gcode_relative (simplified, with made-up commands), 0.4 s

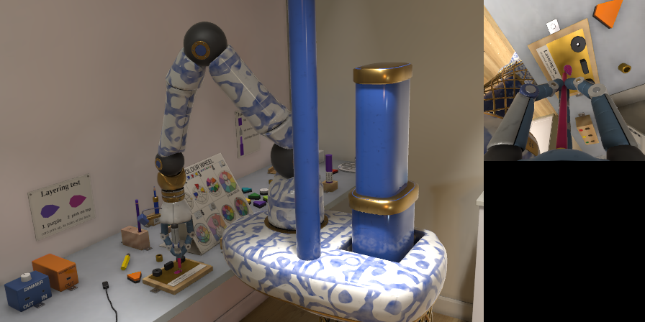R 345 138 80, 0 0 -100, 63 -78 0, 2, tips 0 -10 146, 9 4 146, -6 3 146. Base. Camera -543 996 644, 59 -77 -26, -80 -59 -6

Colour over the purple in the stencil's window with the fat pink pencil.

G91 G1 X6.9 Y-13.1 Z-0.8 A0.0 B0.0 C0.0 S41.0
M100 (thumb) 1.0 1.0 0.0
M100 (middle) -1.0 0.0 1.0
